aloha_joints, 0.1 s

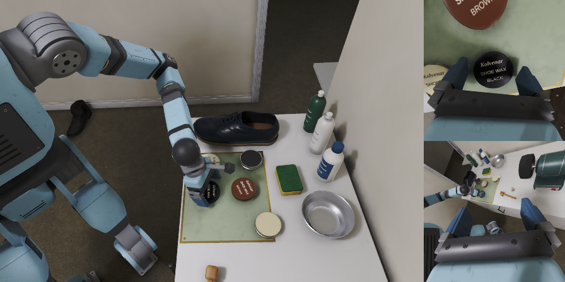R joints 50 20 -30 110 -99 79 4, 565 -48 421, 13 88 -47, 89 -31 -34, 94. L joints -20 49 -7 127 -153 81 56, 371 426 26, 29 12 -95, 41 -91 1, 94. Torso joints 404. Camera 718 160 781, -49 42 -77, 70 71 -6
[-0.358, 0.857, -0.118, 2.221, -2.679, 1.415, 0.983, 1.00, 0.873, 0.349, -0.521, 1.926, -1.726, 1.372, 0.071, 1.00, 0.404]

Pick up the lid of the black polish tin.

[-0.353, 0.853, -0.127, 2.205, -2.685, 1.400, 0.973, 0.72, 0.873, 0.349, -0.521, 1.924, -1.726, 1.372, 0.070, 1.00, 0.404]
